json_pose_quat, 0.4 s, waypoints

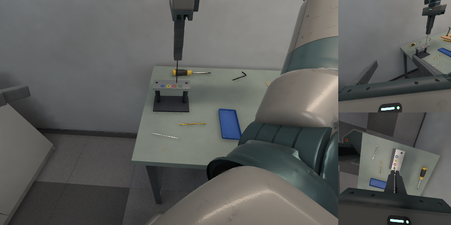R 440 -377 1035, 0 0 -100, 79 -62 0, 5. L 551 46 1075, 43 -83 -37, -89 -45 -1, 128. Camera 113 -53 1284, 50 -44 -75, -66 -75 0
{"right": {"position": [0.440, -0.377, 1.035], "rotation": [0.001, -0.899, -0.438, 0.001], "gripper": 0.005}, "left": {"position": [0.551, 0.046, 1.075], "rotation": [0.290, 0.703, -0.435, 0.483], "gripper": 0.128}}

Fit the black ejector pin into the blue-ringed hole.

{"right": {"position": [0.472, -0.343, 1.032], "rotation": [0.000, -0.899, -0.437, 0.000], "gripper": 0.000}, "left": {"position": [0.552, 0.046, 1.075], "rotation": [0.290, 0.702, -0.435, 0.483]}}
